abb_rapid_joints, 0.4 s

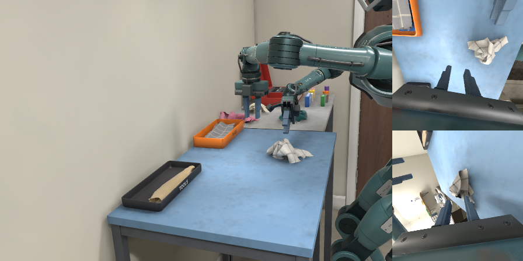R joints 65 47 -90 110 -60 32 29, 387 -1 88, -5 88 -48, 1 -48 -88, 30. L joints 103 32 -103 95 101 -83 -39, 481 124 166, 0 0 -100, -98 18 0, 30. Torso joints 372. Base. Camera 124 1398 499, 40 -87 -28, -92 -40 -7
T_ROB_R: MoveAbsJ [64.9,46.8,-89.7,109.5,-59.9,31.7,28.7], vmax, fine, tool0;
T_ROB_R: g_MoveTo 30.0;
T_ROB_L: MoveAbsJ [103.1,31.9,-102.8,94.6,100.6,-83.1,-39.3], vmax, fine, tool0;
T_ROB_L: g_MoveTo 30.0;
Set_torso [372.1];
Set_base [0.0,0.0,0.0];

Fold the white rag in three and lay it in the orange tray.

T_ROB_R: MoveAbsJ [64.7,45.4,-90.3,108.5,-59.7,30.8,30.8], vmax, fine, tool0;
T_ROB_L: MoveAbsJ [103.1,31.9,-102.8,94.5,100.6,-83.1,-39.4], vmax, fine, tool0;
Set_base [0.0,0.2,0.0];
